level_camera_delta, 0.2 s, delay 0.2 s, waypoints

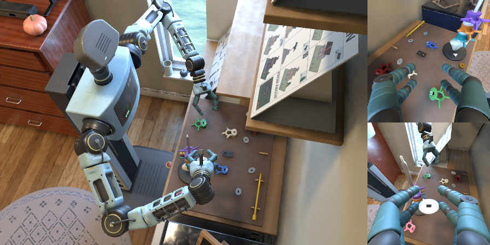R -24 1159 512, 1 61 80, 100 -1 -1, 34, tips 19 -25 131, 19 25 131, -19 28 131, -19 -27 132. L 5 1318 819, 22 64 -74, -96 1 -28, 50, tips 19 33 131, 19 -33 131, -19 -33 131, -19 33 131. Base. Camera 2257, -7 87 50, 100 8 0

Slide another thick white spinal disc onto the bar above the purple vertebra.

R469443518500484501499t500500500i500500500m500486497r500512497 L500500501500500500501t500500500i500500500m500500500r500500500 B500500500
